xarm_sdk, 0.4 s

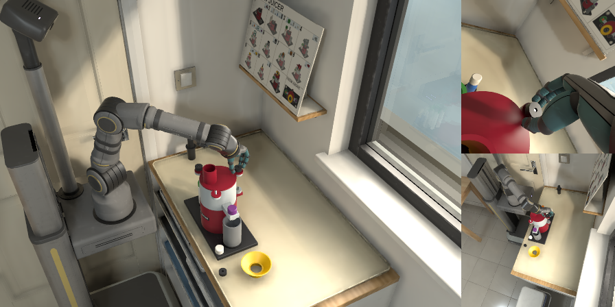R 445 -186 234, 0 0 -100, 91 42 0, 29, tips 13 19 105, 17 60 106, 4 60 105. Base. Camera -64 -1180 1177, 34 70 -62, 90 -44 0
arm.set_servo_cartesian([445.2, -185.8, 234.5, -179.9, -0.1, 115.1])
arm.set_gripper_position(305)
arm.move_thumb(12.8, 18.8, 104.6)
arm.move_index(17.4, 60.3, 105.6)
arm.move_middle(3.6, 60.3, 105.2)
base.move(0.0, 0.0, 0.0)

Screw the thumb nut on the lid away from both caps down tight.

arm.set_servo_cartesian([445.5, -186.2, 234.4, -179.9, -0.1, 171.8])
arm.set_gripper_position(301)
arm.move_thumb(12.6, 18.7, 104.6)
arm.move_index(17.3, 60.1, 105.6)
arm.move_middle(3.6, 59.6, 105.2)
base.move(-0.1, 0.1, 0.0)
